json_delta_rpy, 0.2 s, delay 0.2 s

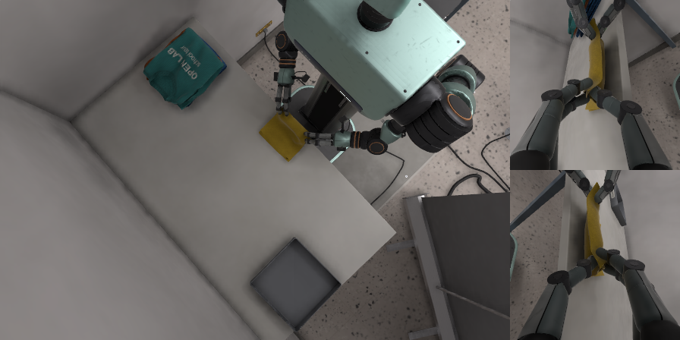R 153 -82 51, 65 66 -37, 49 0 87, 0, tips 0 -3 146, 12 9 150, -12 18 144. L 154 49 50, 60 -73 -33, -49 0 -87, 0, tips 0 0 145, 12 -11 148, -12 -15 143. Base. Camera 472 101 1322, -7 -7 -99, -74 68 0

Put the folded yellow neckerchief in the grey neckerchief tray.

{"right": {"position": {"x": 11.7, "y": -0.2, "z": 11.9}, "rotation": {"roll": 0.6, "pitch": 3.1, "yaw": 0.4}, "thumb": {"thumb_x": 0.0, "thumb_y": 4.4, "thumb_z": -5.0}, "index": {"index_x": 0.0, "index_y": -4.4, "index_z": -3.5}, "middle": {"middle_x": 0.0, "middle_y": -4.9, "middle_z": -1.9}}, "left": {"position": {"x": 11.6, "y": -0.3, "z": 11.5}, "rotation": {"roll": -0.3, "pitch": 3.3, "yaw": -0.6}}}
